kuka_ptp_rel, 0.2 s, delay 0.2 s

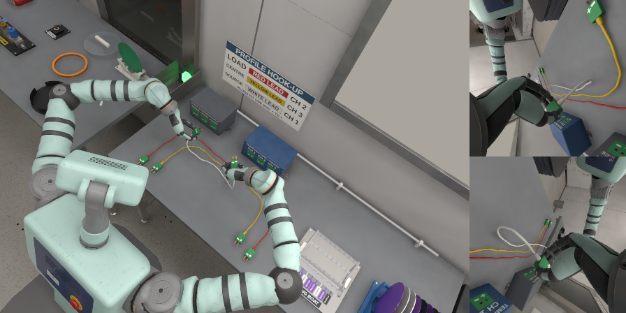R joints 111 76 -83 101 -47 50 39, 601 -100 924, 64 49 -59, -67 73 -12, 20, tips 12 22 104, 17 55 105, 4 55 105. L joints 104 73 -71 97 -60 60 47, 608 102 927, 61 -45 -65, 67 73 13, 20, tips 13 -23 104, 17 -56 105, 3 -55 105. Torso joints 93. Base. Camera 93 -355 1900, 47 24 -85, 62 -77 12

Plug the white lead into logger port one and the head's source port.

R: PTP_REL {A1 2.77, A2 -2.15, A3 -3.73, A4 -1.67, A5 -1.87, A6 -2.65, A7 10.09}
R: GRIP(5.4)
R: SET_thumb({thumb_x 0.3, thumb_y 1.0, thumb_z 0.0})
L: PTP_REL {A1 1.66, A2 -1.22, A3 -2.62, A4 -1.42, A5 -2.07, A6 -2.33, A7 10.26}
L: GRIP(5.2)
